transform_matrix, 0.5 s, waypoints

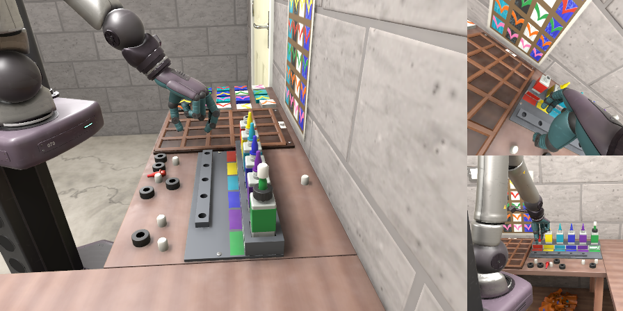R 476 81 96, 1 0 -100, 95 30 1, 49, tips 15 14 124, 24 78 125, 6 78 125, -10 40 66, -21 39 60. Base. Camera 797 -510 370, -32 82 -47, 94 34 -4
matrix: -0.305 0.952 0.006 0.476 0.952 0.305 0.000 0.081 -0.002 0.005 -1.000 0.096; gripper: 0.049; thumb: 0.015 0.014 0.124; index: 0.024 0.078 0.125; middle: 0.006 0.078 0.125; ring: -0.010 0.040 0.066; little: -0.021 0.039 0.060
base: 0.000 0.000 0.000

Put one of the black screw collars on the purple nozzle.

matrix: -0.252 0.968 0.003 0.399 0.968 0.252 -0.003 0.029 -0.004 0.002 -1.000 0.027; gripper: 0.043; thumb: 0.015 0.017 0.124; index: 0.024 0.076 0.125; middle: 0.006 0.076 0.125; little: -0.022 0.039 0.060
